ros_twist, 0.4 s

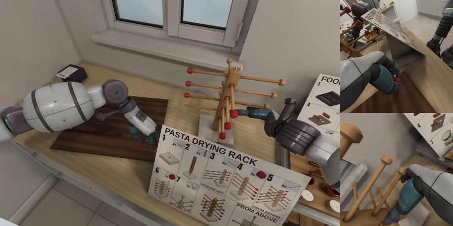R 740 -137 167, 45 81 -38, 67 -59 -46, 119, tips 22 -13 152, 30 130 154, 6 130 155. L 521 235 82, -8 6 -100, 3 100 6, 12, tips 22 -40 153, 34 -74 155, 9 -73 154. Base. Head 17 48. Camera 188 23 687, 64 19 -74, 29 -96 0

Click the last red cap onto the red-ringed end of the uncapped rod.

right_twist: {linear: {x: 0.000, y: 0.000, z: 0.000}, angular: {x: 0.00, y: 0.00, z: 0.00}}
right_gripper: {position: 0.119}
right_thumb: {thumb_x: 0.000, thumb_y: 0.000, thumb_z: 0.000}
right_index: {index_x: 0.000, index_y: 0.000, index_z: 0.000}
right_middle: {middle_x: 0.000, middle_y: 0.000, middle_z: 0.000}
left_twist: {linear: {x: 0.067, y: -0.027, z: 0.060}, angular: {x: 0.29, y: 0.46, z: 0.87}}
left_gripper: {position: 0.000}
left_thumb: {thumb_x: 0.000, thumb_y: 0.000, thumb_z: 0.000}
left_index: {index_x: 0.000, index_y: 0.000, index_z: 0.000}
left_middle: {middle_x: 0.000, middle_y: 0.000, middle_z: 0.000}
cmd_vel: {linear: {x: 0.000, y: 0.000}, angular: {z: 0.000}}
head: {pan: 0.00, tilt: 0.00}
